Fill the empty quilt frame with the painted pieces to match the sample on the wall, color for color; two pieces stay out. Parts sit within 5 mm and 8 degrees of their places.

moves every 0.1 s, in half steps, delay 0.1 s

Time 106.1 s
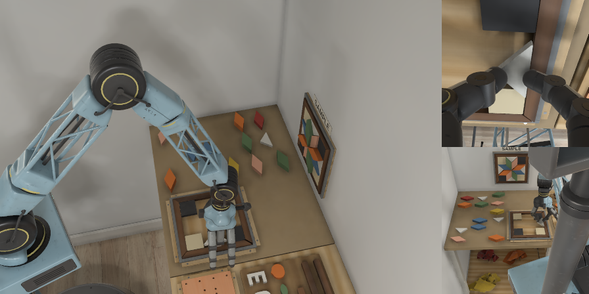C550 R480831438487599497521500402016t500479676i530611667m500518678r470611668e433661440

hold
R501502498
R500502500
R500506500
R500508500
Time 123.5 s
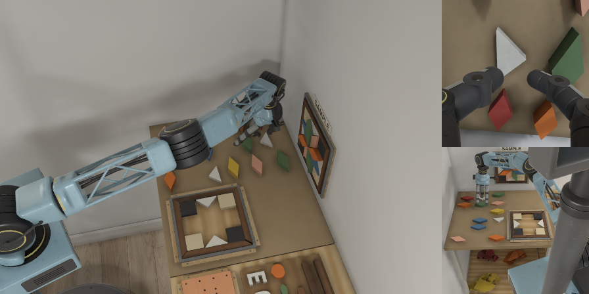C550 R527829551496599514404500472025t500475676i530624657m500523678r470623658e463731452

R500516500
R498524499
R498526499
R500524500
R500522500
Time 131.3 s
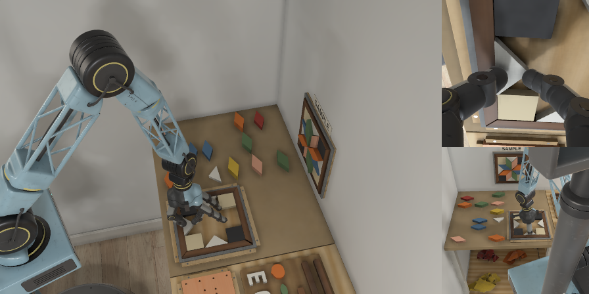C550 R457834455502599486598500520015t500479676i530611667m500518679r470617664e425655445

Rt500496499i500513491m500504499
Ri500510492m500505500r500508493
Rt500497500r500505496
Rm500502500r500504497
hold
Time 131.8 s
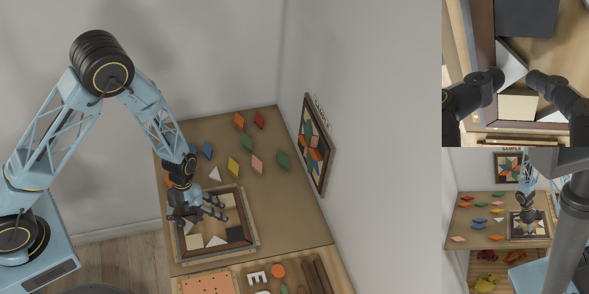C550 R456834455502599486598500520023t500476676i530624658m500522678r470623658e425655445

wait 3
R500490500
R500478500
R502470507
R507468518
R516476539500498500500
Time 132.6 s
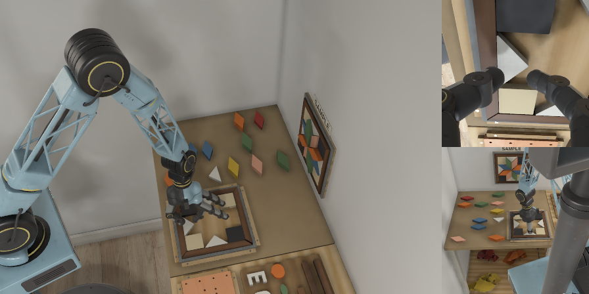C550 R457830455503599486598500520024t500476676i530624657m500523678r470624658e423652443

R523490559
R530500581500498500500
R535502595500498500500
R538500600
R540500601500498500500
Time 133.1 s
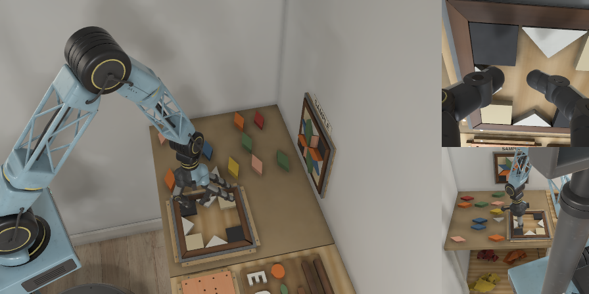C550 R463827472503599486598500522024t500476676i530624657m500523678r470624658e423655447

R539500603e518534533
R538500600501496498500
R536500596
R534500589
R527500572501498498500
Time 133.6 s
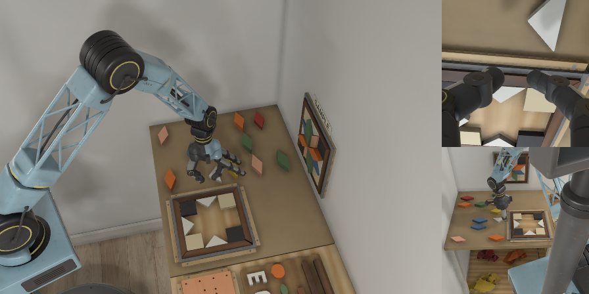C550 R473827499503599486597501524024t500476676i530624657m500523678r470624658e427664457

R519502549
R511504525
R503510510
R500508503
hold
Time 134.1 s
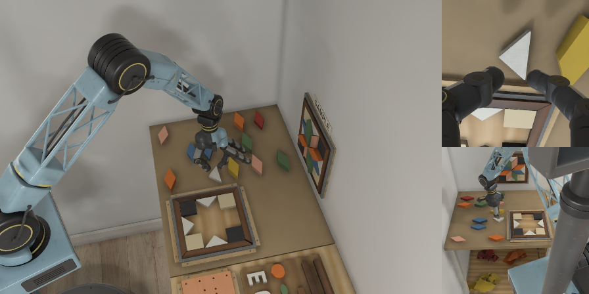C550 R478828511503599486597500524024t500476676i530624657m500523678r470624658e429670463

hold
hold
R500508500
R502516501
R502522501
R502524501
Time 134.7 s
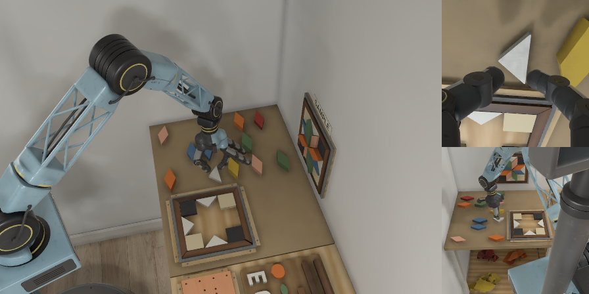C550 R478830511504599486597500524024t500476676i530624657m500523678r470624658e430671463

R500524500
R500522500
R501516498
R500510497
hold
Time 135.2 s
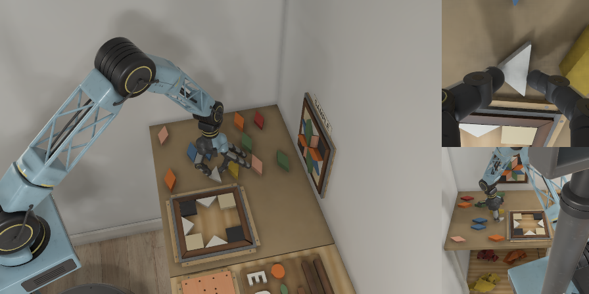C550 R478836511504599486597500525024t500476676i530624657m500523678r470624658e431675466

hold
R500500500
hold
Rt500501500m500498500
Rt500504500m500495500
hold
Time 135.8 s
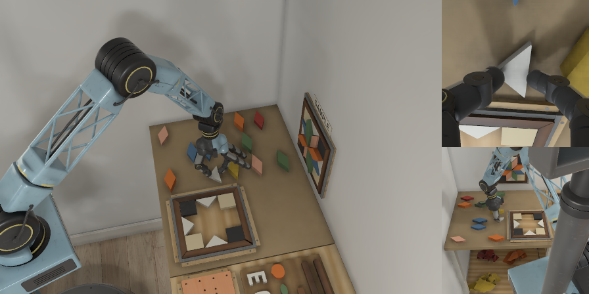C550 R478837511504599486597500524024t500476676i530624657m500522678r470624658e431675466

Rt500504500m500495500
Rt500504500m500495500
Rt500499500m500495500
Rt500501500m500497499
Rt500503499i500495504m500495498r500498502
Ri500493506r500496503
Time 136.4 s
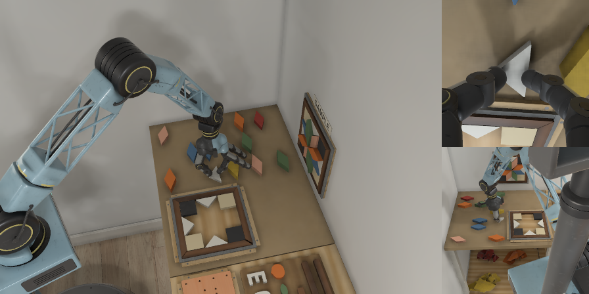C550 R478836511504599487597500524016t500478676i530624657m500517679r470624658e431675466

Ri500493506r500495504
Ri500493505r500496503
Ri500493505r500494505
hold
R500500500
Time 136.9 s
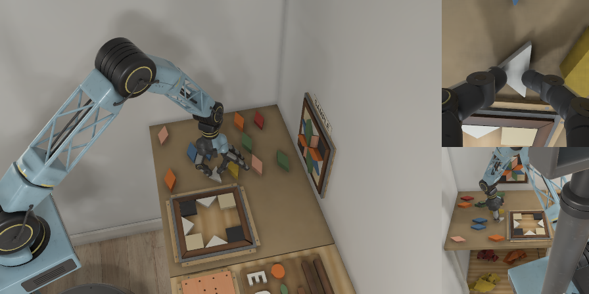C550 R478836511504599487597500524016t500478676i530613666m500517678r470616664e431675466

R500490500i500498501r500499500
R501476498r500501499
R502460494r500500499
R505454486r500497502
R511466471500502500500
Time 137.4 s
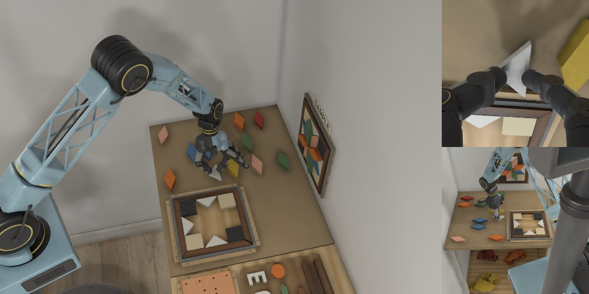C550 R478831510504599487597500525016t500478676i530610668m500517678r470613666e430672464

R518484451e511482461
R525494429499502502500e520486453
R531498414e519486450
R533500410502502501500
R533500410500504500500
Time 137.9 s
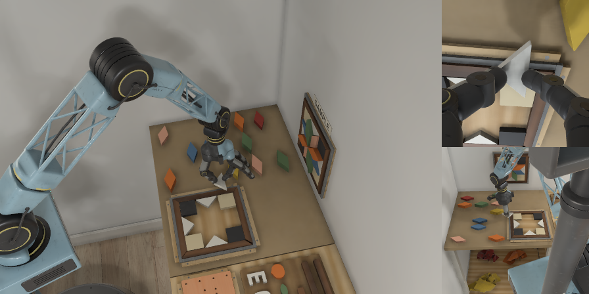C550 R484827494503599486597500523016t500478676i530610667m500517678r470611668e432667454

R533500408
R532500409500502500500
R530500415500502500500
R528500424500504500500
R521502444
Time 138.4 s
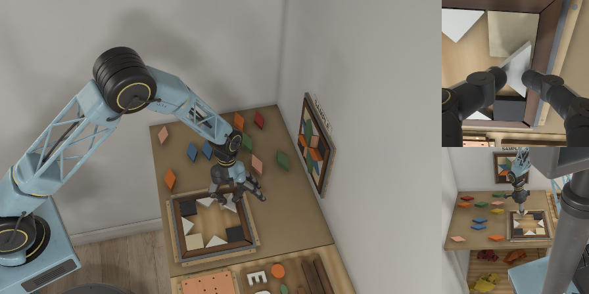C550 R493827470503599487598500521016t500478676i530610667m500517678r470611668e436664441

R513506462
R506514482
R502520494
R500514500
hold
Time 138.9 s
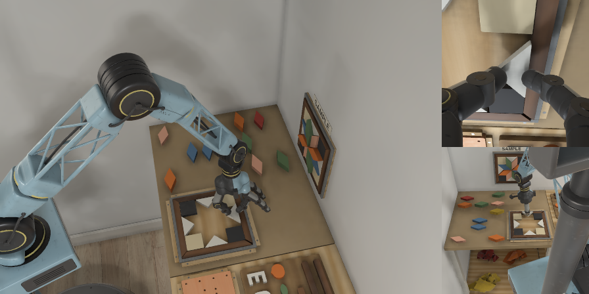C550 R495831463503599487598500520016t500478676i530610667m500517678r470611668e439665437

hold
R500500500
R500504500
R500508500
R500508500
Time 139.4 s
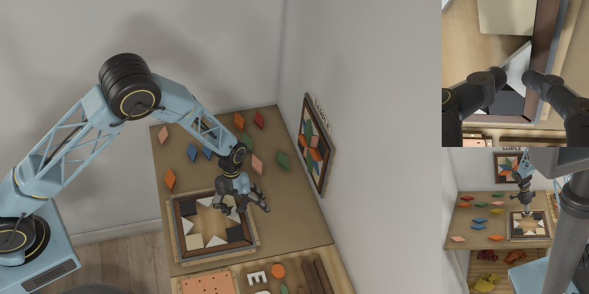C550 R495831463503599487598500520016t500478676i530610667m500517678r470611668e439666437

R500508500
R498506499
R500506500
R500506500
R502506501
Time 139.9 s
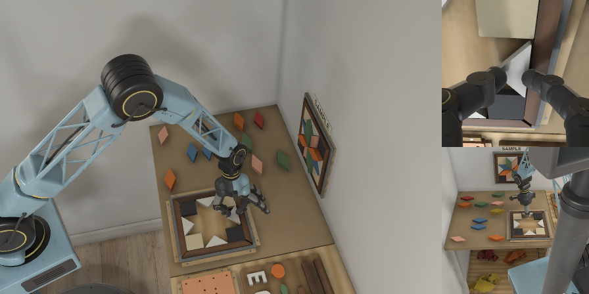C550 R495833463503599486598500520016t500478676i530610667m500517678r470611668e440667438

R503506500
R503506500
hold
hold
Rm500496498
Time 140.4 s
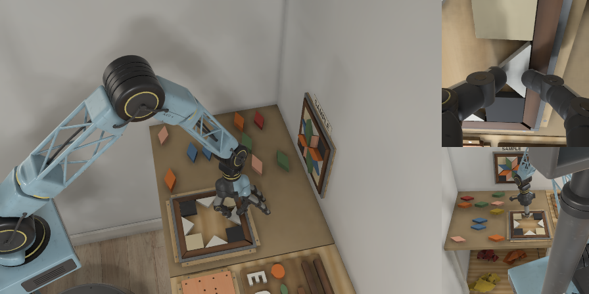C550 R496834463503599486598500520016t500478676i530610667m500517678r470611668e441668438

Rt500502499i500504498m500498499r500503498
Rt500499499i500509494m500502499r500509493
Rt500497500i500512491m500505500r500513490
Rt500497500i500510492m500506500
hold
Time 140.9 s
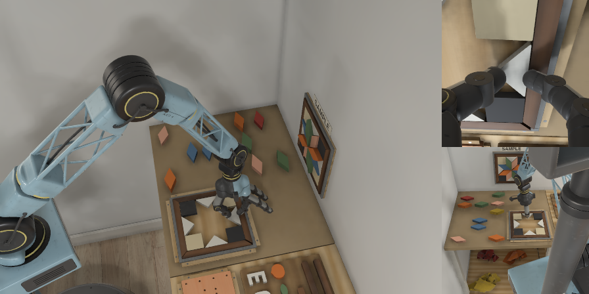C550 R496835463503599486598500520019t500477676i530621660m500519677r470622660e441668439

Rm500505501
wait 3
R500500500
R500490500
R500478503500498500500m500502501
R504466508500496500500m500500501e492482484
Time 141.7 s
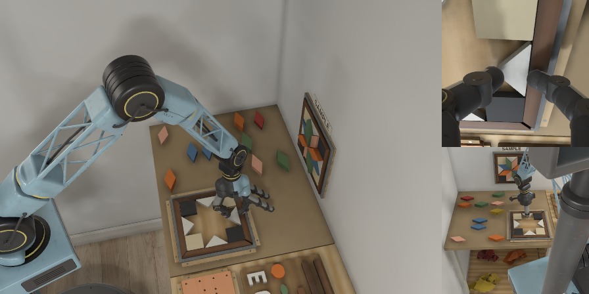C550 R496834464503599487598500520025t500475676i530625657m500523678r470625657e441668438

R509464519500494500500m500499500
R518476540500490500500
R524492565499484502500
R532500588499478502500
R539500598500476500500
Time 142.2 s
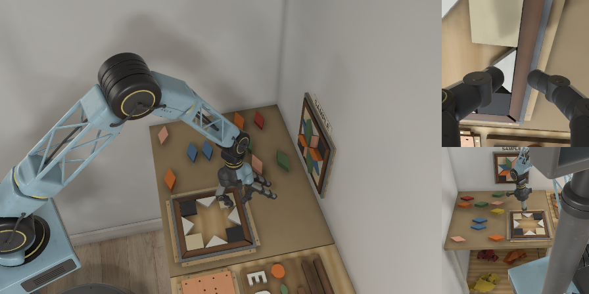C550 R499827472504599487596500528025t500475676i530625657m500523678r470625657e440667439

R542500605501476498500
R541500607501476498500
R541500607500474500500
R542500605500474500500
R540502601501476498500
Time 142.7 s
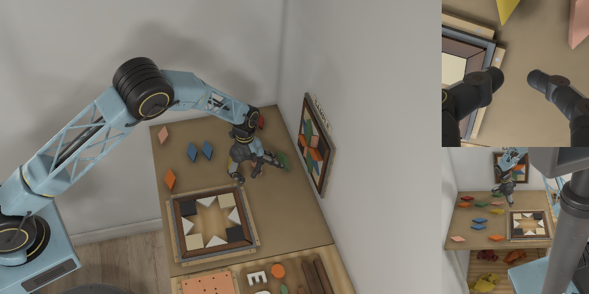C550 R510827499506599487587501549025t500475676i530625657m500523678r470625657e444679450

R537502592501478498500e515556533
R528500570501482498500
R521502550501486498500
R510506527
R505510511
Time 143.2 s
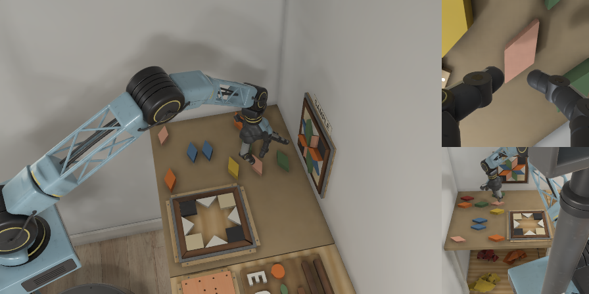C550 R518827521508599489577501564025t500475676i530625657m500523678r470625657e448693458

R502506501
hold
hold
hold
R500508500
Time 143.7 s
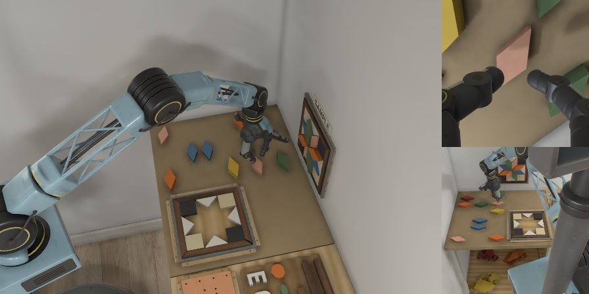C550 R519829522509599489577500564025t500475676i530625657m500523678r470625657e448694459

R500518500
R498524499
R498526499
R500520500
R500514500
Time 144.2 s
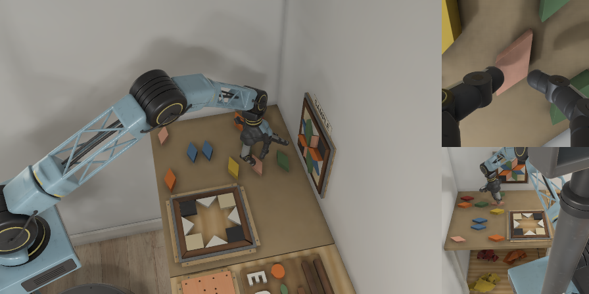C550 R519833522509599489577500564025t500475676i530625657m500523678r470625657e449697460

R500506500
hold
hold
Rt500502500m500498500
Rt500505500m500494500
hold
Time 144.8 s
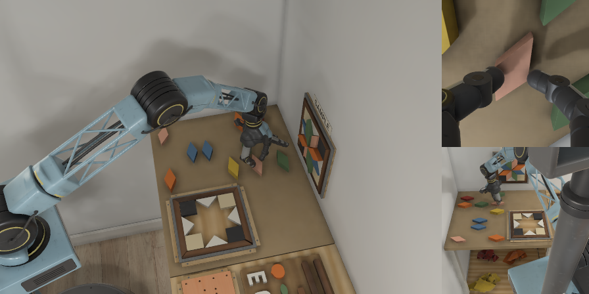C550 R519835522509599489577500564024t500476676i530625657m500523678r470625657e449698461

Rt500505500m500494500
Rt500500499m500494500
Rt500500499m500493499
Rm500493499
Rt500503499m500496498
Rt500505499i500497503m500495498r500497502
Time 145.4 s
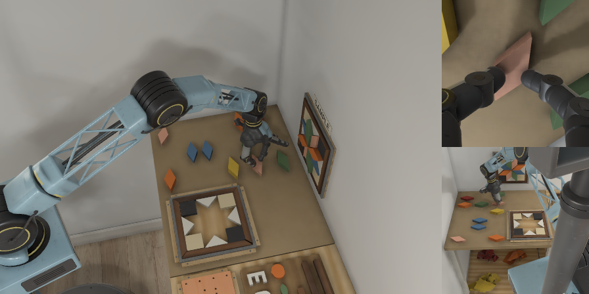C550 R519835522509599489577500564016t500477676i530625657m500516679r470625657e449698461

Ri500495504r500495504
Ri500494505r500495504
Ri500495504r500492506
Ri500494504
R500500500i500495504r500494504
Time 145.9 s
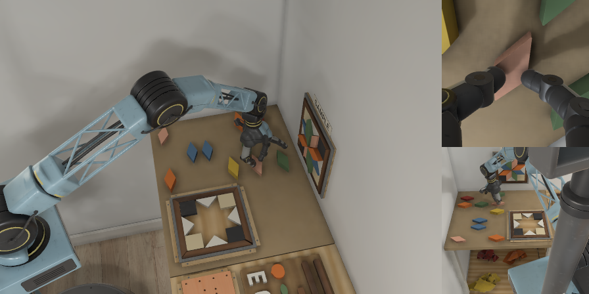C550 R519835522509599489577500564016t500477676i530618662m500516679r470616664e449698461

R500490500i500495504
R498478499
R496460495500498500500
R494454488500494500500i500500499r500499501
R485464469500484500500
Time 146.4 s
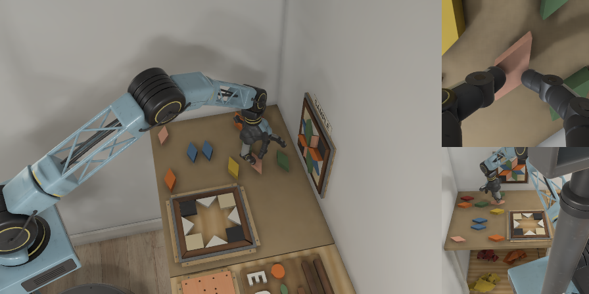C550 R518829522509599489576500565016t500477676i530612667m500517679r470612666e448695460

R477482451500476500500i500499500
R466494431500468500500
R459498418500462500500e496442435
R455498410499460502500
R455500410500460503500
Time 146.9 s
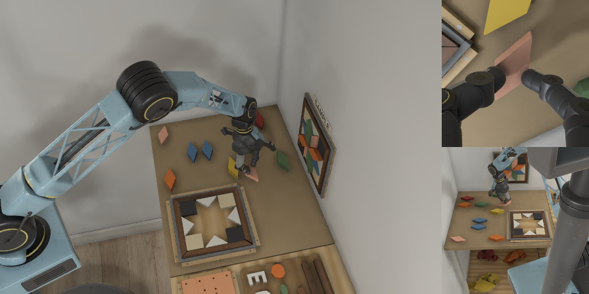C550 R510826505513599492555499583016t500477676i530611667m500517679r470611667e446680448

R456500411500460503500
R456500411499460502500
R455498410499460502500
R455500410499460502500
R455500410499460502500
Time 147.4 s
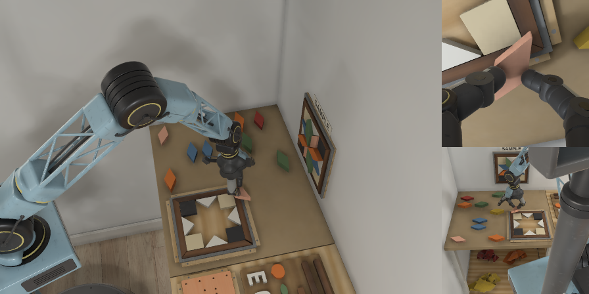C550 R498826482514599497520500598016t500477676i530611667m500517679r470611667e442667431

R456500411499462502500
R459500418499462502500e490476429
R464502427500464503500e492482432
R474504444502474501500e494488451
R482506464500482500500
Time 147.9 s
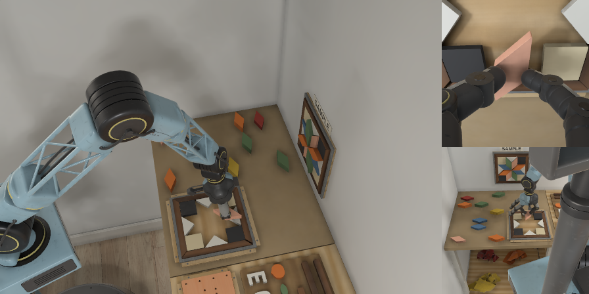C550 R488826460514599502485500599016t500477676i530611667m500517679r470611667e439659414

R490514483
R498518493499498502500
R501514498
hold
hold
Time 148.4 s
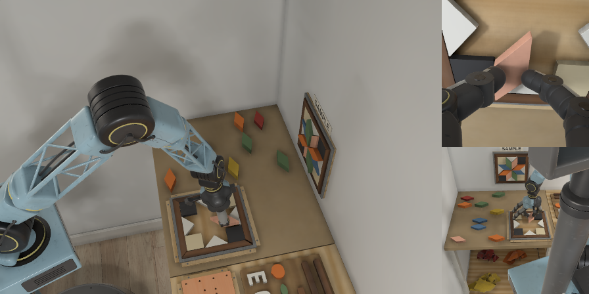C550 R486829457514599503480500598016t500477676i530611667m500517679r470611667e440659411

R499500502
hold
R500502500
R500506500
R500508500
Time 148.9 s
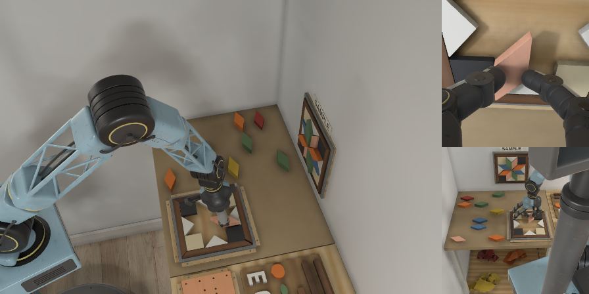C550 R486829457514599503480500598016t500477676i530611667m500517679r470611667e440660412

R500508500
R500506500
R500506500
R502506501
R504508501
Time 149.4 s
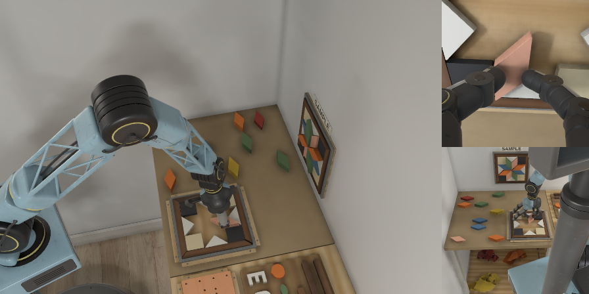C550 R486832457513599503480500598016t500477676i530611667m500517679r470611667e441661413

R506508499
R504508498
hold
hold
R500500500
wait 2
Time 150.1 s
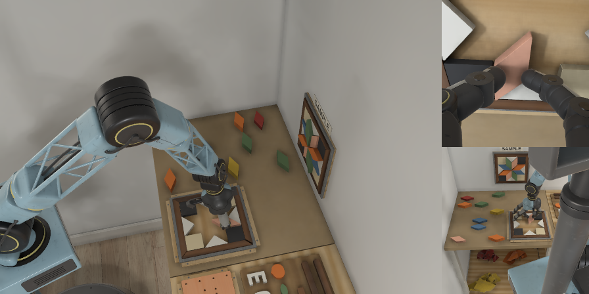C550 R487833457514599503480500598016t500477676i530611667m500517679r470611667e442662414

R501500498
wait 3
Rt500503499i500502499m500495498r500501499
Rt500501499i500507496m500500498r500506495
Rt500499499i500510492m500504499r500512491
Rt500498500i500510492m500506500
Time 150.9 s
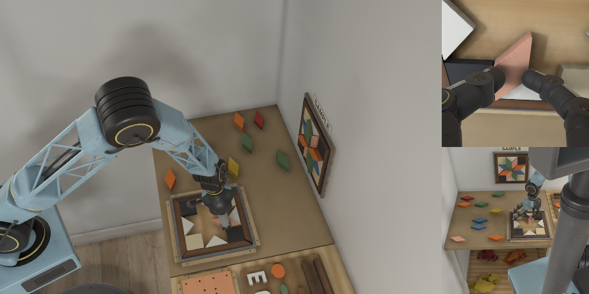C550 R487833457514599503480500598017t500477676i530617664m500517678r470615665e442662413

Ri500505496r500507494
Rr500503497
Rt500499500i500503497
hold
hold
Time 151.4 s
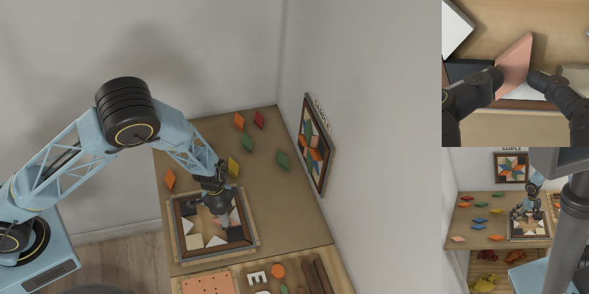C550 R487833457514599503480500598024t500476676i530624658m500522678r470624657e442662413

hold
R500494500
R500484500
R499474504500498500500
R497470515500494500500
R493476537500484500500
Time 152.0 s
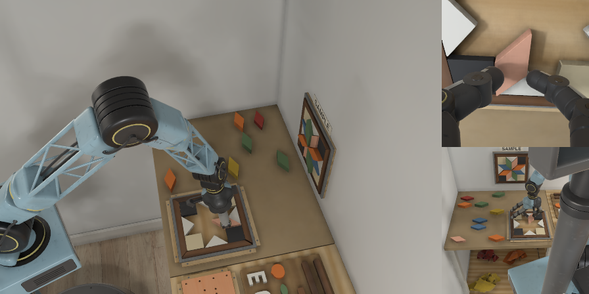C550 R487830457514599503479500598024t500475676i530625657m500522678r470624657e441661412

R486490559500474500500
R481498580500466500500
R479500596500462500500
R478500605500460500500e521526525
R476500607502458501500
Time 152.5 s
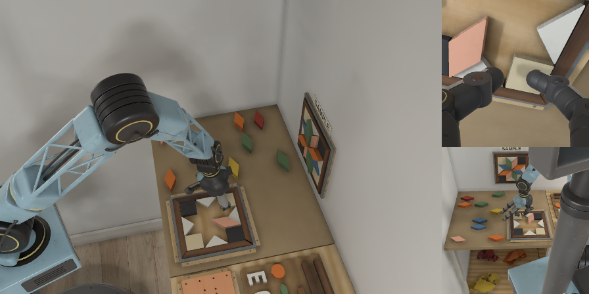C550 R483827474513599506456500590024t500475676i530625657m500522678r470624657e441662416

R478500605502458501500
R476500607500460500500
R477500609501460498500
R475500608503460500500
R478500605502460501500
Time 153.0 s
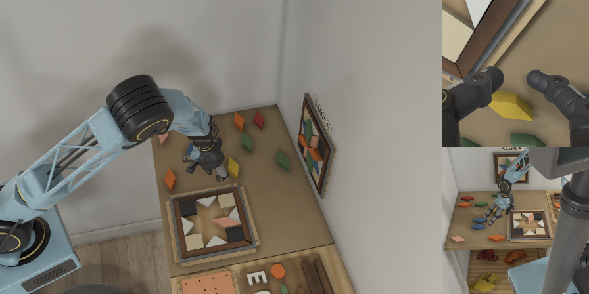C550 R477827503509599510426500567024t500475676i530625657m500522678r470624657e447670424

R478500605500458500500e524550538
R478502605500458500500
R478500598503462500500
R481500583503466500500
R486500564501474498500
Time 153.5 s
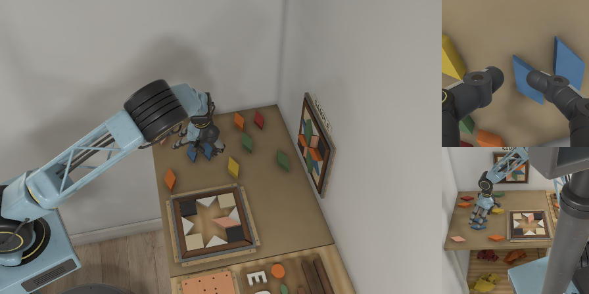C550 R471827530505599513406500535024t500475676i530625657m500522678r470624657e452683435

R492504538500484500500
R496508519502492501500
R499508504
R500504500
hold
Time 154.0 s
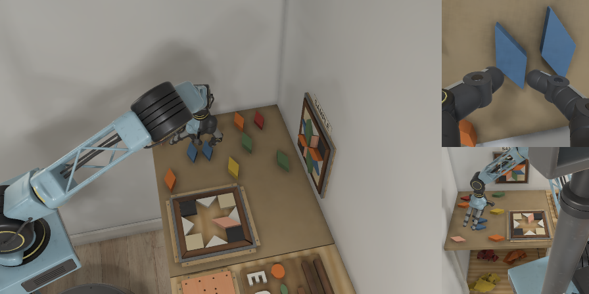C550 R469829540502599514402500521024t500475676i530625657m500522678r470624657e454689440

hold
hold
R500508500
R499518502
R499524502
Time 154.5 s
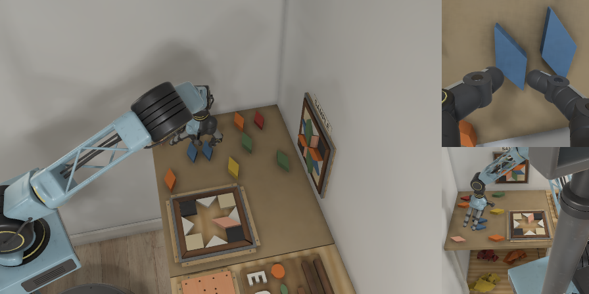C550 R469830540503599514402500521024t500475676i530625657m500522678r470624657e454689440

R499524502
R500518500
R501512498
R501506498
hold
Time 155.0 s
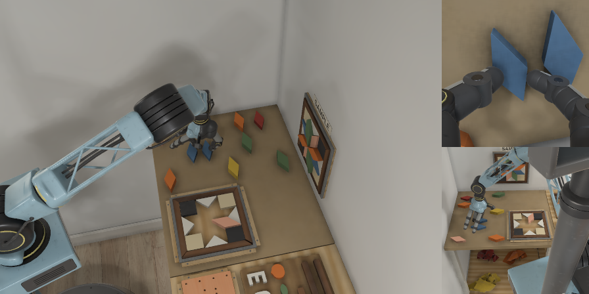C550 R469835540503599514402500521024t500475676i530625657m500522678r470624657e455692442

hold
Rt500503500m500496500
Rt500505500m500495500
Rm500494500
Rt500505500m500494500
Rt500500499m500494500
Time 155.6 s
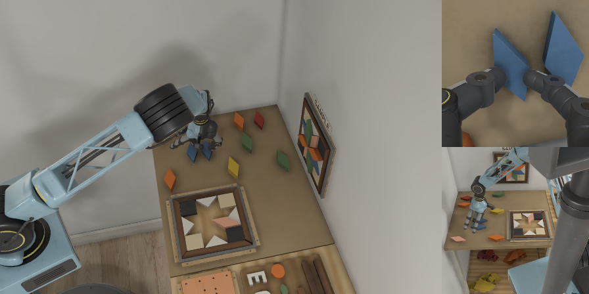C550 R469835540503599514402500521017t500478676i530625657m500518679r470624657e455692442

Rt500502499m500497499
Rt500504499i500496504m500495498r500497503
Rt500505499i500493506r500495504
Ri500493506r500494505
Rm500495498r500493505
Ri500496503r500495504
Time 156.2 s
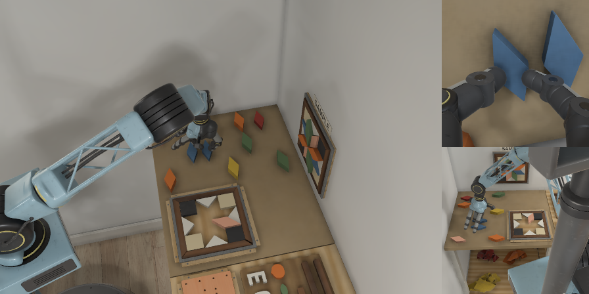C550 R469835540503599514402500521016t500478676i530619662m500517679r470619661e455692442

Ri500496503r500495504
hold
R500496500i500497502r500496503e502502497
R500484500e500494493
R501468496e495482486
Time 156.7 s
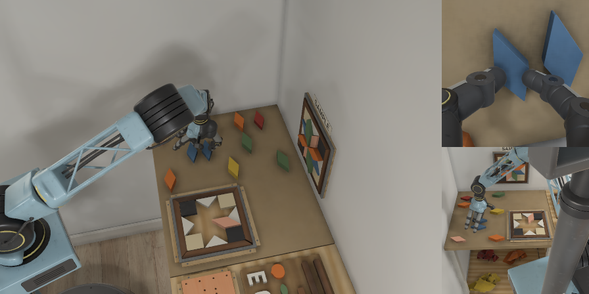C550 R469834540503599514402500521016t500478676i530613666m500517679r470612666e455692442

R500456490i500498501e493472480
R501460476500504500500e493468472
R504476454500508500500e494466464
R510490428500512500500e494466454
R511498407500514500500e494464444
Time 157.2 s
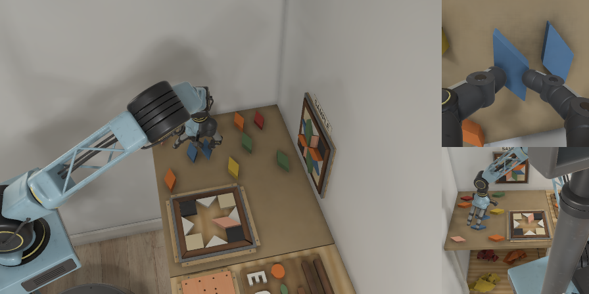C550 R469826533504599514403500525016t500478676i530611667m500517679r470612667e453685436

R511498397500516500500e492462437
R512498392499516502500
R512500392499516502500
R514500393499516502500
R512500392499516502500
